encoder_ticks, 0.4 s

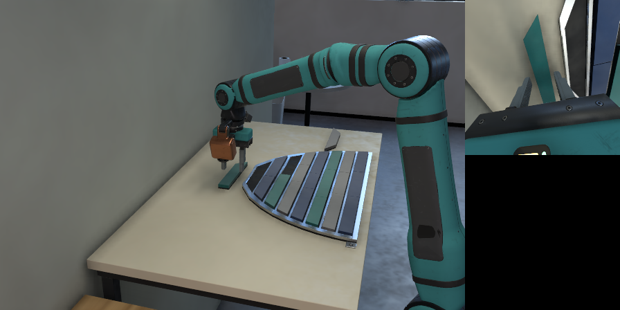R joints 17 9 102 0 69 -115, 700 -200 837, 0 1 -100, -99 -13 0, 46. Camera 70 1096 1449, 41 -84 -37, -90 -44 -1
2247,2152,3209,2052,2829,740,46

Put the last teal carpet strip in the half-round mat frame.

2247,2153,3213,2052,2824,740,46
